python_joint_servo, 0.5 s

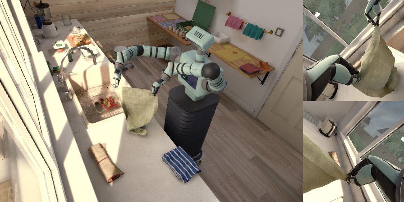R joints 81 53 -53 83 105 -63 19, 607 -109 1225, 20 20 -96, 68 67 28, 0, tips 13 31 105, 18 41 105, 5 41 106. L joints 136 51 -105 126 104 -89 140, 420 69 1225, 18 4 -98, -97 -18 -19, 0, tips 13 -31 105, 19 -42 106, 3 -42 106. Torso joints 337. Base. Camera 968 901 2063, -40 -63 -67, -87 49 6
right.servo_j([1.422, 0.933, -0.928, 1.444, 1.829, -1.091, 0.323])
right.gripper.move(0.000)
right.move_thumb(0.013, 0.031, 0.105)
right.move_index(0.018, 0.041, 0.105)
right.move_middle(0.005, 0.041, 0.106)
left.servo_j([2.371, 0.892, -1.834, 2.198, 1.808, -1.556, 2.443])
left.gripper.move(0.000)
left.move_thumb(0.013, -0.031, 0.105)
left.move_index(0.019, -0.042, 0.106)
left.move_middle(0.003, -0.042, 0.106)
torso.move(0.337)
base.move(0.000, 0.000, 0.000)

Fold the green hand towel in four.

right.servo_j([1.559, 0.992, -0.831, 1.339, 2.022, -1.241, 0.274])
right.move_thumb(0.015, 0.055, 0.095)
right.move_index(0.016, 0.026, 0.098)
right.move_middle(0.004, 0.034, 0.102)
left.servo_j([2.574, 0.857, -1.747, 1.973, 2.122, -1.663, 2.263])
left.move_thumb(0.015, -0.055, 0.095)
left.move_index(0.016, -0.027, 0.098)
left.move_middle(0.004, -0.034, 0.101)
